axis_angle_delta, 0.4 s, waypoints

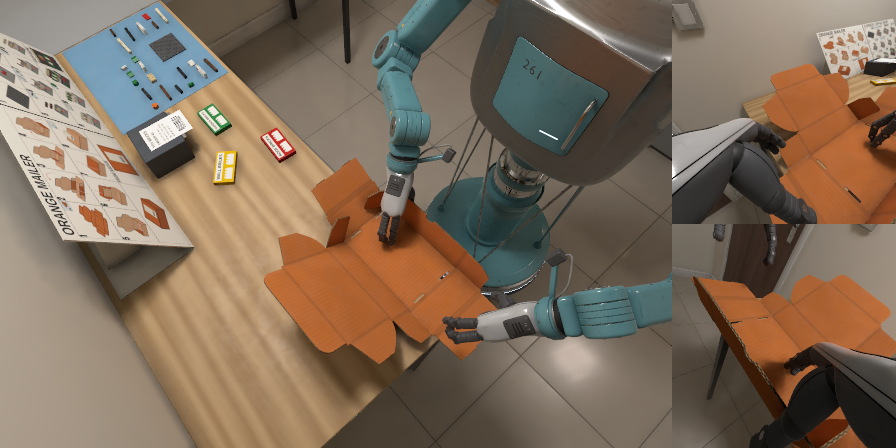R 444 -54 23, -12 9 -99, 93 37 -7, 96, tips 16 -8 123, 21 106 124, 4 106 125. L 510 199 112, -12 -48 -87, -98 18 4, 89, tips 15 5 124, 21 -99 125, 4 -99 125. Base. Camera 801 225 892, -24 -38 -89, -77 63 -6

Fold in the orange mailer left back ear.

right position: -0.6 -0.3 -1.6; rotation: -0.29 0.95 -0.07 3.8; gripper: 8.3; thumb: 0.0 0.1 0.1; index: -0.1 -0.1 0.0; middle: -0.1 -1.2 0.2
left position: 1.1 1.2 -0.9; rotation: -0.63 0.45 0.63 16.1; gripper: 8.9; thumb: 0.0 0.0 0.0; index: 0.0 0.1 0.0; middle: 0.0 0.0 0.0
base: 0.0 0.0 0.0
